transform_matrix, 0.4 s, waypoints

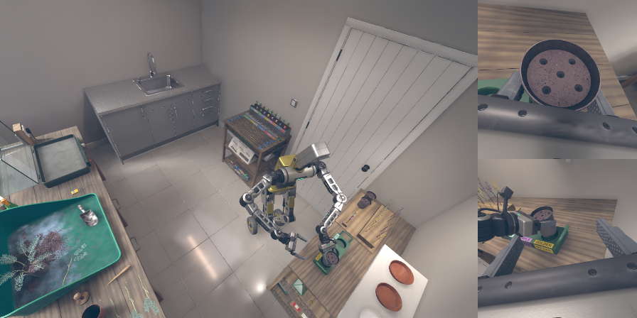R 568 -209 187, 61 75 -26, 77 -63 0, 110. L 666 6 62, 86 4 -50, 5 -100 0, 74. Base. Camera 805 -892 1475, -62 30 -73, 33 94 11
right matrix: 0.166 0.773 0.612 0.568 0.198 -0.634 0.747 -0.209 0.966 -0.003 -0.259 0.187; gripper: 0.110
left matrix: 0.500 0.049 0.865 0.666 0.025 -0.999 0.042 0.006 0.866 0.000 -0.500 0.062; gripper: 0.074
base: 0.000 0.000 0.000

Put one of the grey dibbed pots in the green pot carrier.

right matrix: 0.166 0.773 0.612 0.568 0.198 -0.634 0.747 -0.209 0.966 -0.002 -0.259 0.187
left matrix: 0.500 0.064 0.863 0.664 0.026 -0.998 0.059 0.006 0.865 -0.007 -0.501 0.035; gripper: 0.070
